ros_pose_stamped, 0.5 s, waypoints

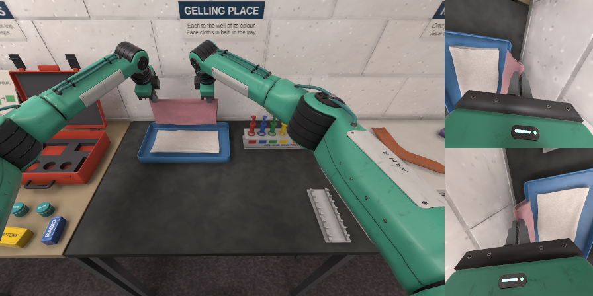R 834 53 973, 41 0 -91, -91 -1 -41, 5. L 837 268 972, 43 1 -90, 90 1 43, 4. Base. Head 0 44. Camera 139 2 1385, 71 0 -70, 0 -100 0
right_pose: {position: {x: 0.8345, y: 0.0530, z: 0.9727}, orientation: {x: -0.695, y: 0.687, z: -0.150, w: 0.149}}
right_gripper: {position: 0.0045}
left_pose: {position: {x: 0.8369, y: 0.2684, z: 0.9721}, orientation: {x: 0.687, y: 0.693, z: 0.156, w: 0.154}}
left_gripper: {position: 0.0045}
base: {forward: 0.0000, left: 0.0000, turn_left: 0.000}
head: {pan: 0.001, tilt: 0.770}

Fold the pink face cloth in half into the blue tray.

right_pose: {position: {x: 0.8018, y: 0.0491, z: 0.9129}, orientation: {x: -0.695, y: 0.687, z: -0.152, w: 0.148}}
right_gripper: {position: 0.0038}
left_pose: {position: {x: 0.8044, y: 0.2663, z: 0.9130}, orientation: {x: 0.686, y: 0.694, z: 0.157, w: 0.153}}
left_gripper: {position: 0.0034}
base: {forward: 0.0000, left: 0.0004, turn_left: 0.000}
head: {pan: 0.002, tilt: 0.769}
